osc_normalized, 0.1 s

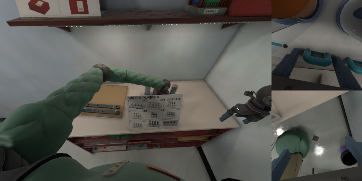R 438 -500 316, 0 0 -100, 0 -100 0, 110. L 734 -166 57, -1 0 -100, 6 -100 0, 69. Base. Head 7 47. Camera 141 2 815, 67 8 -74, 12 -99 -1

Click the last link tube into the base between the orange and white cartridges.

[0.000, 0.000, 0.000, 0.000, 0.000, 0.000, -1.00, 0.006, 0.005, 0.076, 0.000, 0.000, 0.000, -0.26, 0.000, 0.000, 0.000, 0.000, 0.000]
